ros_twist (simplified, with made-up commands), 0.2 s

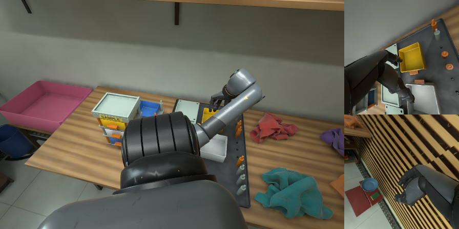R 380 -562 292, 0 3 -100, 100 6 0, 28, tips 17 24 124, 25 69 125, 6 68 125, -13 41 67. L 373 589 146, -18 -30 -94, 9 -95 29, 96, tips 17 13 122, 29 -106 123, 6 -107 125, -13 -41 66. Base. Head 80 45. Camera 64 80 706, 12 69 -71, 99 -17 0

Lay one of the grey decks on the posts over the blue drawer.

right_twist: {linear: {x: 0.000, y: 0.000, z: 0.000}, angular: {x: 0.00, y: 0.00, z: 0.00}}
right_gripper: {position: 0.027}
right_thumb: {thumb_x: 0.000, thumb_y: 0.000, thumb_z: 0.000}
right_index: {index_x: 0.000, index_y: 0.000, index_z: 0.000}
right_middle: {middle_x: 0.000, middle_y: 0.000, middle_z: 0.000}
right_ring: {ring_x: 0.000, ring_y: 0.000, ring_z: 0.000}
left_twist: {linear: {x: -0.230, y: 0.377, z: 0.017}, angular: {x: 0.41, y: 0.00, z: 1.83}}
left_gripper: {position: 0.096}
left_thumb: {thumb_x: 0.000, thumb_y: 0.000, thumb_z: 0.000}
left_index: {index_x: 0.000, index_y: 0.000, index_z: 0.000}
left_middle: {middle_x: 0.000, middle_y: 0.000, middle_z: 0.000}
left_ring: {ring_x: 0.000, ring_y: 0.000, ring_z: 0.000}
cmd_vel: {linear: {x: 0.000, y: 0.000}, angular: {z: 0.00}}
head: {pan: 0.00, tilt: 0.00}
